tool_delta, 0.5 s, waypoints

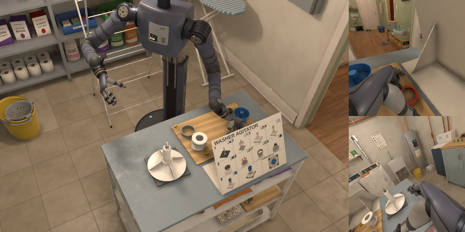R -265 1165 1233, 84 47 -27, -30 0 -95, 96, tips 15 -12 123, 21 106 124, 4 106 125, -13 107 122, -28 104 102. L 380 1404 1154, 15 77 -63, -97 0 -23, 73, tips 15 12 123, 15 -106 123, 6 -45 77, -10 -40 66, -22 -39 59. Base. Camera 1455, 1 73 68, 100 -2 0

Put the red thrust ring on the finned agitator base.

L489499515500500500482t500487501i500510502m500501497r500500500l500500500 B500500500
